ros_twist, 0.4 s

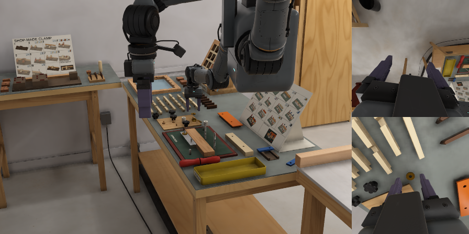R 179 -794 33, 0 0 -100, -100 -1 0, 50. L 371 466 513, 0 0 -100, 0 -100 0, 94. Base. Camera 314 1497 883, -2 -93 -36, -100 3 -2

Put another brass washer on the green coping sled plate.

right_twist: {linear: {x: 0.000, y: -0.001, z: -0.044}, angular: {x: 0.00, y: 0.00, z: 0.01}}
right_gripper: {position: 0.050}
left_twist: {linear: {x: 0.000, y: 0.000, z: 0.000}, angular: {x: 0.00, y: 0.00, z: 0.00}}
left_gripper: {position: 0.094}
cmd_vel: {linear: {x: 0.000, y: 0.000}, angular: {z: 0.000}}
